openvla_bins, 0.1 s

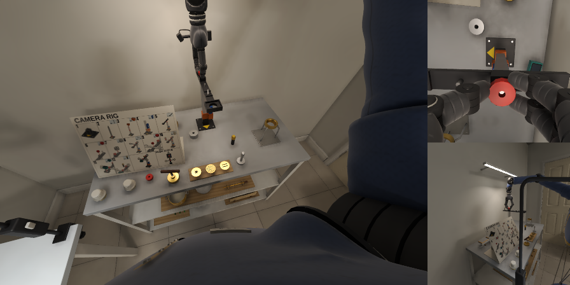R -57 -330 665, 1 62 78, -22 -76 61, 20, tips 0 -21 176, 15 20 178, -15 23 178. Base. Camera 659, 0 -62 -79

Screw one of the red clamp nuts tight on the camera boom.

128 128 128 128 109 104 35 128 128 128 128 130 128 128 130 128 128 128 128
